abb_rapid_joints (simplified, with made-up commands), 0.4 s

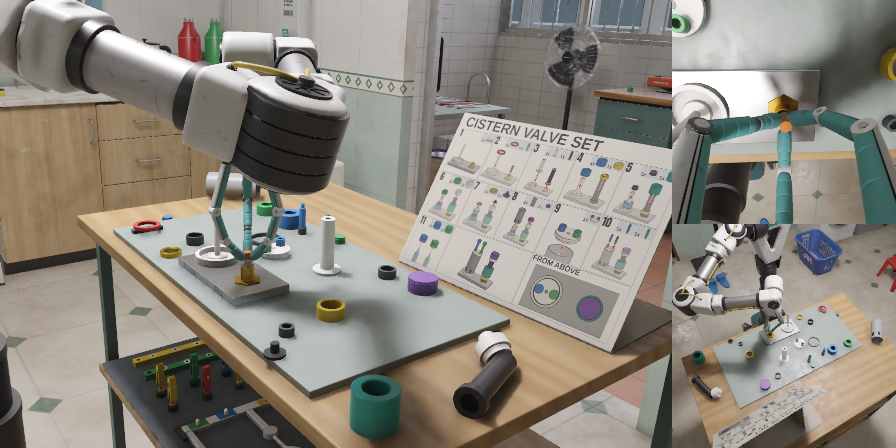R joints 55 62 -57 123 -104 103 2, 370 -242 876, -4 -6 -100, -60 -79 7, 8, tips 0 -8 199, 10 5 199, -9 6 199. Torso joints 345. Base. Camera -204 -1025 1240, 66 68 -31, 72 -69 3
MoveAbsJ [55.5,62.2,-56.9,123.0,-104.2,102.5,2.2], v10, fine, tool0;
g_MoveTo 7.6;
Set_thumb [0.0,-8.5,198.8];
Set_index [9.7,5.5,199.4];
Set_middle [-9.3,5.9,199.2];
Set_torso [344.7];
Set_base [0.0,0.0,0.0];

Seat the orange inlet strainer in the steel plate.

MoveAbsJ [54.9,62.2,-57.2,122.9,-104.8,101.9,2.1], v20, fine, tool0;
g_MoveTo 0.0;
Set_thumb [0.0,0.7,195.7];
Set_index [-4.5,-3.3,193.4];
Set_middle [5.4,-1.4,193.2];
Set_base [0.0,0.1,0.0];
